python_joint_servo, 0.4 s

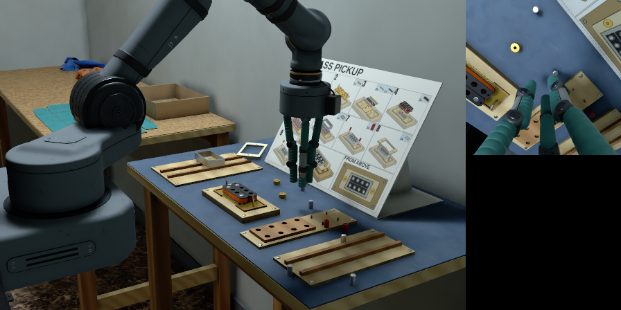R joints -43 43 36 92 -17 62 74, 573 102 71, -1 0 -100, 100 -2 -1, 21. Torso joints 732. Base. Camera -104 -839 493, 46 83 -31, 88 -48 -1
arm.servo_j([-0.742, 0.749, 0.624, 1.609, -0.295, 1.080, 1.294])
arm.gripper.move(0.021)
torso.move(0.732)
base.move(0.000, 0.000, 0.000)

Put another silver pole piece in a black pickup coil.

arm.servo_j([-0.709, 0.730, 0.695, 1.556, -0.280, 1.045, 1.271])
